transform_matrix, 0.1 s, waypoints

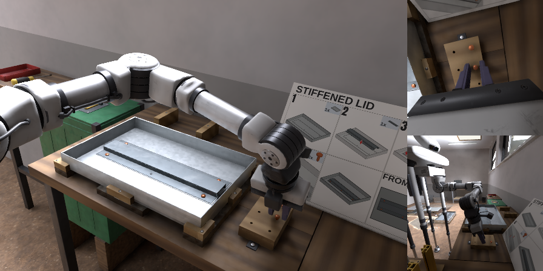R 726 -288 53, 35 7 -94, 22 -97 1, 21. Base. Camera 188 -538 540, 65 60 -47, 70 -72 5
matrix: 0.911 0.223 0.347 0.726 0.211 -0.975 0.074 -0.288 0.354 0.006 -0.935 0.053; gripper: 0.021
base: 0.000 0.000 0.000

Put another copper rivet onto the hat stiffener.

matrix: 0.911 0.224 0.346 0.724 0.211 -0.975 0.073 -0.287 0.353 0.007 -0.935 0.049
